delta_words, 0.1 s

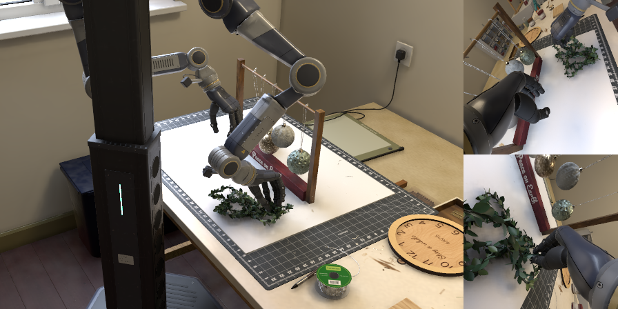R 138 966 1364, 42 90 -15, 52 -11 85, 1, tips 18 35 126, 25 52 126, 3 50 125, -13 47 121, -28 49 109. L -2 875 1619, -2 100 -6, -88 1 48, 34, tips 15 -22 124, 21 -71 126, 4 -71 126, -12 -72 122, -27 -74 109. Camera 1088, 1 51 86, 100 -3 0

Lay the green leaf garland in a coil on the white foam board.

R left 8 near 5 cw 9 close 1t500528490i495486494m501494497r500500500l500500500 L right 0 close 1t499500500i500500500m500500500l500500500
